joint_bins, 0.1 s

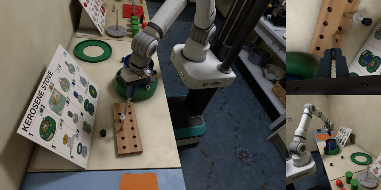R joints -37 31 93 -3 47 107, 545 361 172, 15 7 -99, 92 36 16, 7. Torso joints 474. Base. Camera 683 846 722, -25 -63 -73, -96 23 13

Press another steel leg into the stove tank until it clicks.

130 118 138 131 133 125 0 128 128 128 128
